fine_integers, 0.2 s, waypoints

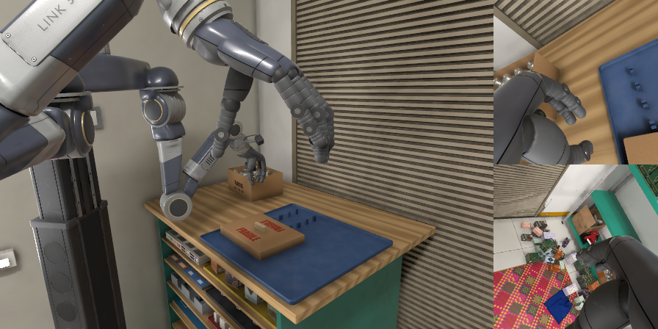R 482 -345 435, 0 0 -100, 100 0 0, 96, tips 15 -12 123, 21 106 124, 4 106 125, -13 107 122, -28 104 102. L 315 413 156, 0 -1 -100, -45 -89 1, 27, tips 15 -26 124, 23 -68 125, 7 -68 125, -10 -40 66, -22 -39 60. Base. Camera 539 -701 510, -22 94 -25, 98 21 -4
48197,-34464,43502,-22189,-22197,13,9600,1493,-1202,12307,2112,10564,12424,394,10633,12533,-1255,10668,12163,-2815,10436,10223,31519,41326,15620,30483,-7193,63,2656,1482,-2609,12420,2334,-6768,12548,653,-6762,12505,-996,-4042,6611,-2163,-3913,5958,0,0,0

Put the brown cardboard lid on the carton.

48201,-34457,43501,-22195,-22208,-4,9600,1492,-1200,12307,2112,10562,12425,393,10631,12533,-1256,10666,12164,-2815,10434,10224,32816,36386,15614,30260,-8693,143,2674,1494,-2591,12422,2331,-6762,12549,655,-6765,12502,-998,-4077,6537,-2143,-3914,5962,9,2,-3
